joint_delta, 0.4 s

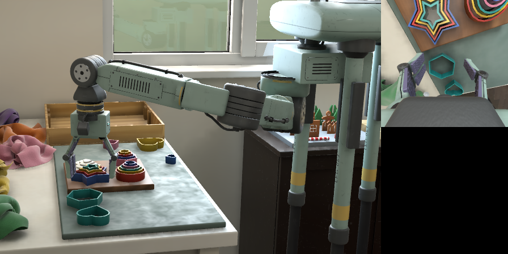R joints -58 102 82 89 -103 -98 75, 758 110 81, 0 0 -100, -95 31 0, 87. Torso joints 618. Base. Camera 872 1527 547, -24 -94 -24, -97 24 2

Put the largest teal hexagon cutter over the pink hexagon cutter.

R502481520451530510585500 T499
